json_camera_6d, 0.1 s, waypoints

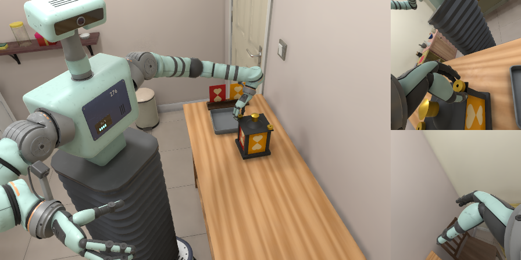R -123 165 484, 91 -6 40, 36 57 -74, 81, tips 13 -10 103, 18 89 104, 3 90 105. L 216 -69 1376, 6 77 64, 63 -53 57, 34, tips 13 -16 105, 20 -63 105, 6 -62 105. Base. Camera 1008, -6 -77 -63
{"right": {"position": [-0.123, 0.165, 0.484], "rotation": [0.186, -0.820, -0.541, 0.360, 0.569, -0.739], "gripper": 0.081, "thumb": [0.013, -0.010, 0.103], "index": [0.018, 0.089, 0.104], "middle": [0.003, 0.090, 0.105]}, "left": {"position": [0.216, -0.069, 1.376], "rotation": [-0.774, -0.367, 0.516, 0.630, -0.527, 0.570], "gripper": 0.034, "thumb": [0.013, -0.016, 0.105], "index": [0.020, -0.063, 0.105], "middle": [0.006, -0.062, 0.105]}, "base": [0.000, 0.000, 0.000]}

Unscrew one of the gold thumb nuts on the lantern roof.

{"right": {"position": [-0.123, 0.166, 0.484], "rotation": [0.186, -0.819, -0.542, 0.360, 0.570, -0.738], "gripper": 0.081, "thumb": [0.013, -0.010, 0.103], "index": [0.018, 0.089, 0.104], "middle": [0.003, 0.090, 0.105]}, "left": {"position": [0.216, -0.069, 1.375], "rotation": [-0.776, -0.368, 0.512, 0.628, -0.529, 0.571], "gripper": 0.026, "thumb": [0.013, -0.022, 0.105], "index": [0.020, -0.058, 0.105], "middle": [0.006, -0.057, 0.105]}, "base": [0.000, 0.000, 0.000]}
